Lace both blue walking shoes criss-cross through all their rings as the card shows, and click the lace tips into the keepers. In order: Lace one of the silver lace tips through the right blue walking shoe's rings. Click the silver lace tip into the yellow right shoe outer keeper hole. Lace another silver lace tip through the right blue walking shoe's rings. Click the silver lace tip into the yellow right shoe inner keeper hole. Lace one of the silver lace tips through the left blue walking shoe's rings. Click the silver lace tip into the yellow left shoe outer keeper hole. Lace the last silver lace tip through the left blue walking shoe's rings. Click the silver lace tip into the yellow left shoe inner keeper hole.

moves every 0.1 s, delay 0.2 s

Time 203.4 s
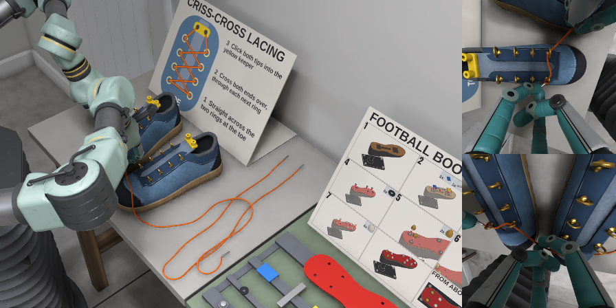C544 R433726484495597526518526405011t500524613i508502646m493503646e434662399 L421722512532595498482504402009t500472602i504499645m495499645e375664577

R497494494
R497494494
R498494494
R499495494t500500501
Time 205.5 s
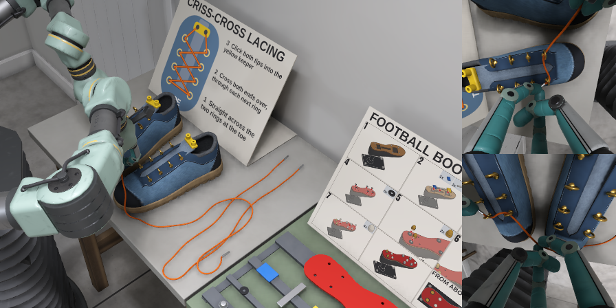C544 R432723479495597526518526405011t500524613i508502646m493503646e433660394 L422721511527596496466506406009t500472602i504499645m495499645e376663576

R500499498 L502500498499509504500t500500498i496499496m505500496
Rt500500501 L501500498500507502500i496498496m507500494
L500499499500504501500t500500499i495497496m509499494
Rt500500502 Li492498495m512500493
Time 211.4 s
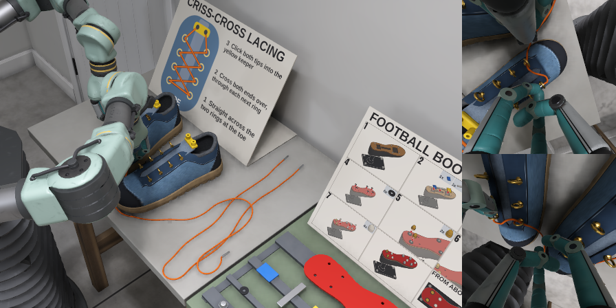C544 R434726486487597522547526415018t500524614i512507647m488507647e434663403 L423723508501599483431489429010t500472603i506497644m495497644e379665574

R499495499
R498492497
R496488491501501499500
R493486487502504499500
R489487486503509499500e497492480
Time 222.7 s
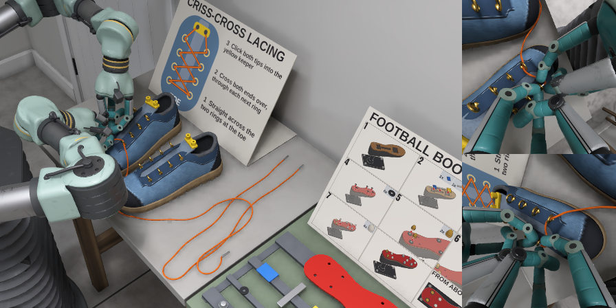C544 R420724504543569558441570460017t500524615i511505646m489507646e435673414 L423723508485594469431467436011t500472601i505496644m495496644e380669574

Ri490495495m514493493
Ri485494492m515493491
Rt500500497i484495490m516493489
Ri482496489m517494489
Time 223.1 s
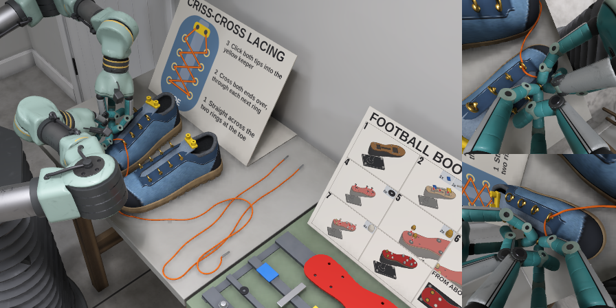C544 R420724504542569558441570460011t500524615i508503645m492503646e435673414 L423723508485594469431468436012t500472601i505496644m495496644e380669574

Ri481497489m517495489
Ri481499489m518496489
Ri480500489m519497489
Rt500500501i480500489m519498489
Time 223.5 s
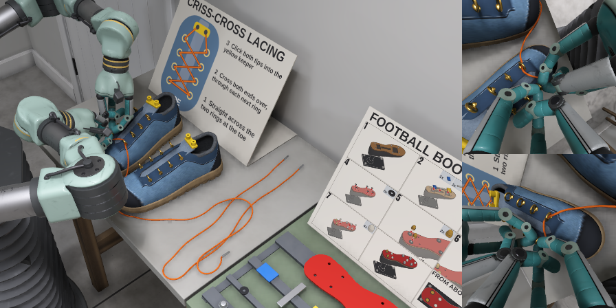C544 R420725504542569558441570459009t500524612i505502645m493502645e435673414 L423723508485594469431468436012t500472601i505495645m495495644e380669574

Ri480500488m519498489
Rt500500502
hold
Rt500500498i508505502m494504500
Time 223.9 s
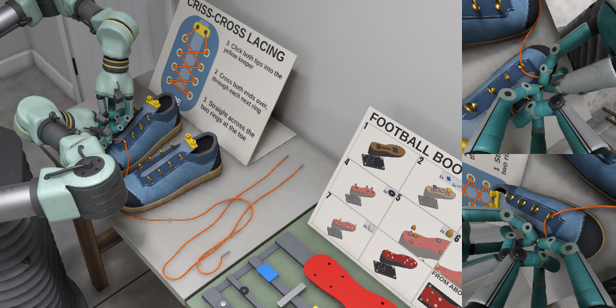C544 R420724504542569558441570460009t500524613i505504645m494504645e435673414 L423723508485594469431467436012t500472601i505495645m495495644e380669574

Ri509505501m492504500
Ri508504500
Ri506503500m495502500
Ri501500501m500500501
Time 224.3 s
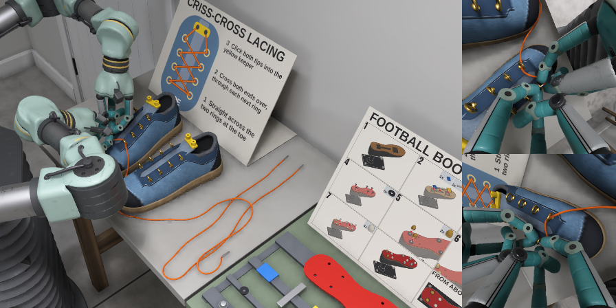C544 R420724504543569558441570460018t500524611i511507645m489507645e435673414 L423723508485594469431467436012t500472601i505495645m495495644e380669574

Rt500500501
Rm502498501
Rt500500502i499499501
hold
Rt500499502
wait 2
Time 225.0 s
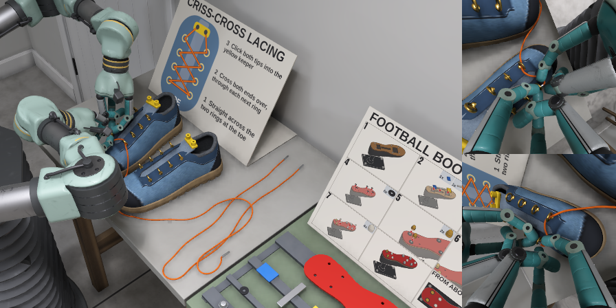C544 R420724504542569558441570460018t500524614i511506646m488507646e435673414 L423723508485594469431467436012t500472601i505495645m495495644e380669574

hold
hold
hold
hold
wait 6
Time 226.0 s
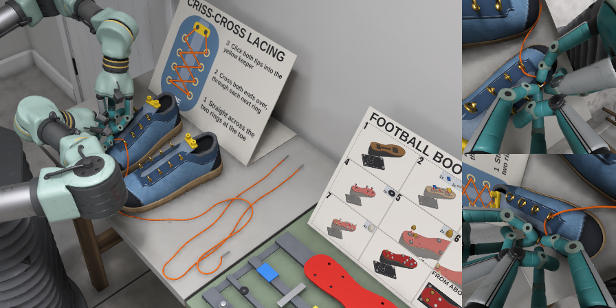C544 R420724504542569558441570460017t500524614i511506646m488507646e435673414 L423723508485594469431467436012t500472601i505495645m495495644e380669574

hold
hold
hold
hold
hold
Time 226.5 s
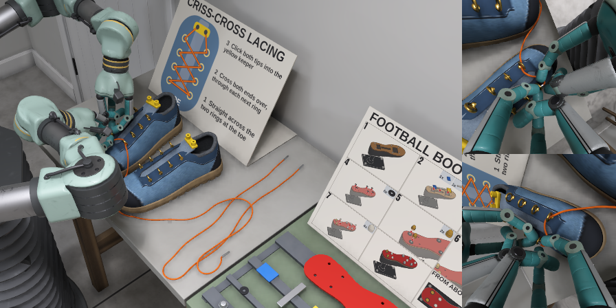C544 R420724504542569558441570460017t500524614i511506646m488507646e435673414 L423723508485594469431467436012t500472601i505495645m495495644e380669574

hold
hold
hold
hold
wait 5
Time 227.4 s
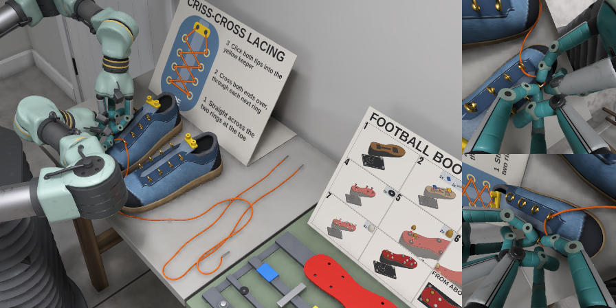C544 R420724504542569558441570460017t500524614i511506646m488507646e435673414 L423723508485594469431467436012t500472601i505495645m495495644e380669574

hold
hold
hold
hold
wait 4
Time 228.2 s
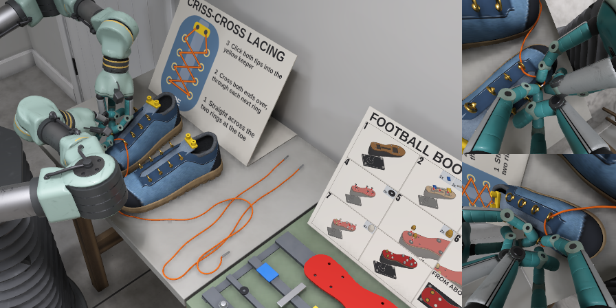C544 R420724504542569558441570460017t500523614i511506646m488507646e435673414 L423723508485594469431467436012t500472601i505495645m495495644e380669574

hold
hold
hold
hold
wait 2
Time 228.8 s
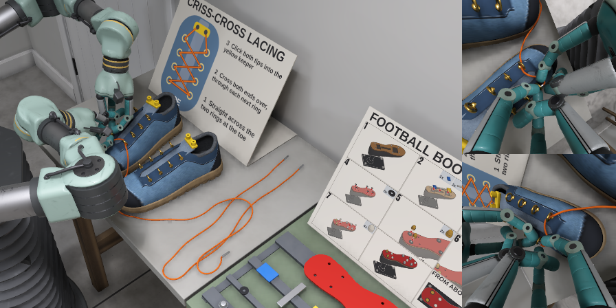C544 R420724504542569558441570460017t500524614i511506646m488507646e435673414 L423723508485594469431467436012t500472601i505495645m495495644e380669574

hold
R500498500
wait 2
R499499500
hold
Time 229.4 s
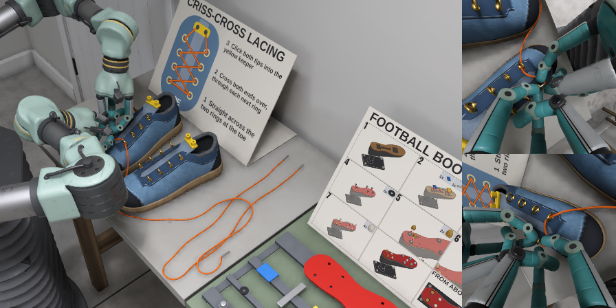C544 R420724504542569558441570460017t500524614i511506646m488507646e435673414 L423723508485594469431467436012t500472601i505495645m495495644e380669574

R499499499
hold
Ri491495496m510495496
hold
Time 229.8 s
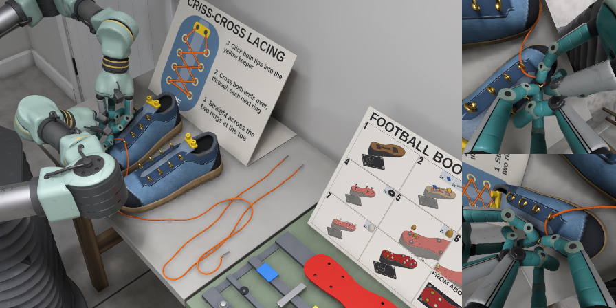C544 R420724505542569558441570460017t500523614i511506646m488507646e435673414 L423723508485594469431467436012t500472601i505495645m495495644e380669574

Ri493496497m508496497
Ri489495495m509495496
Ri487494494m512494495
Rt500501499i486494493m513495494
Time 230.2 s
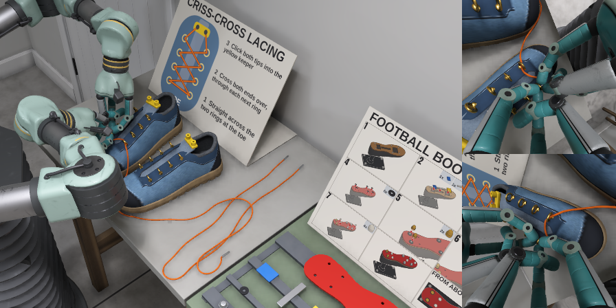C544 R420724504542569558441570460011t500523614i508504645m493504645e435673414 L423723508485594469431468436012t500472601i505495645m495495644e380669574

Rt500501498i484494490m515495491
Ri482495489m517495489
Ri482496489m518496489
Rt500500501i481497489m518497489
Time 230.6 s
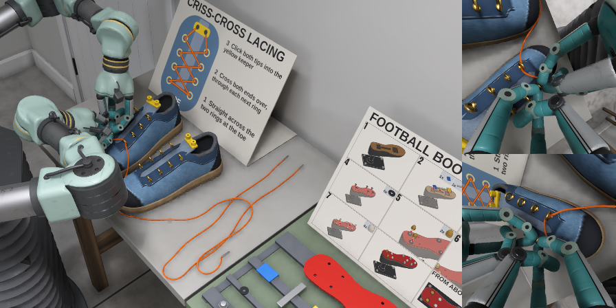C544 R420724504542569558441570460009t500524613i506502645m494502645e435673414 L423723508485594469431468436012t500472601i505495645m495495645e380669574

Rt500499502i481498489m519498489
Rt500500501i480499489
Rt500500498i480500489m519499489
Rt500500497
